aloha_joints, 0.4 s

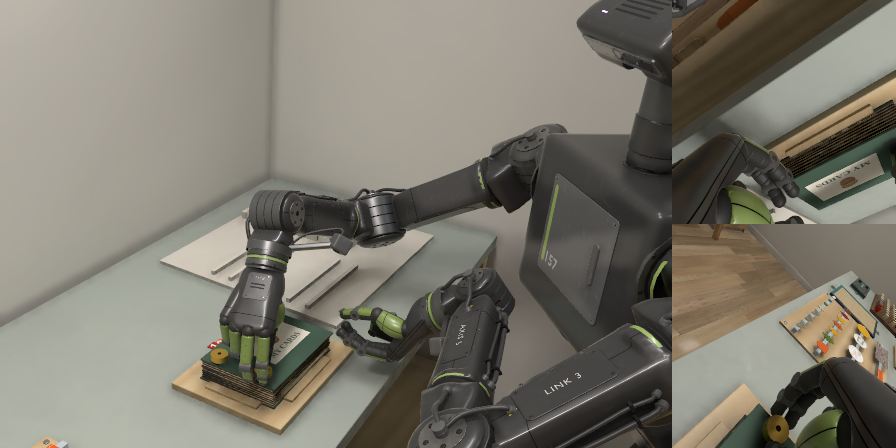R joints 50 31 -45 98 71 -76 -20, 493 -75 915, 0 4 -100, 38 93 4, 18, tips 14 32 124, 23 66 125, 6 63 125, -9 40 62, -21 39 56. L joints 60 6 -97 124 8 -86 -95, 358 -143 938, 82 -57 0, 6 10 99, 14, tips 15 -32 124, 24 -61 125, 6 -61 125, -10 -40 66, -22 -40 59. Torso joints 412. Base. Camera 567 738 1528, -18 -89 -42, -98 17 7
[1.055, 0.102, -1.696, 2.167, 0.135, -1.500, -1.664, 0.15, 0.015, -0.032, 0.124, 0.024, -0.061, 0.125, 0.006, -0.061, 0.125, -0.010, -0.040, 0.066, -0.022, -0.040, 0.059, 0.880, 0.543, -0.782, 1.709, 1.247, -1.329, -0.349, 0.19, 0.014, 0.032, 0.124, 0.023, 0.066, 0.125, 0.006, 0.063, 0.125, -0.009, 0.040, 0.062, -0.021, 0.039, 0.056, 0.412, 0.000, 0.000, 0.000]

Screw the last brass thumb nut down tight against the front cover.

[1.055, 0.105, -1.695, 2.166, 0.135, -1.495, -1.664, 0.15, 0.015, -0.032, 0.124, 0.024, -0.061, 0.125, 0.006, -0.061, 0.124, -0.010, -0.040, 0.066, -0.022, -0.040, 0.059, 0.771, 0.429, -0.782, 1.961, 0.525, -1.596, 0.689, 0.03, 0.016, 0.041, 0.121, 0.023, 0.062, 0.124, 0.006, 0.059, 0.123, -0.009, 0.040, 0.059, -0.021, 0.039, 0.053, 0.413, 0.000, 0.000, 0.000]
